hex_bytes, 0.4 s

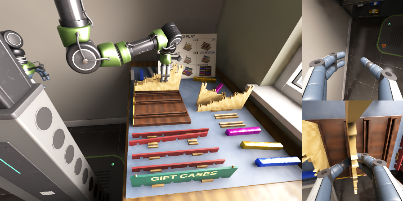R 68 384 648, -3 99 -13, 11 -12 -99, 2, tips 0 -9 144, 12 10 146, -12 10 146. L -589 412 652, 7 90 43, 11 42 -90, 36, tips 0 27 146, 12 -26 147, -12 -26 147. Base. Camera 523, 0 64 77, 100 -1 0

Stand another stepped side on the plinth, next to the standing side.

8047FB81A7F97F9814FFF800800800800800800800800800800800800800800800B6D800800800800800800800800800800800800
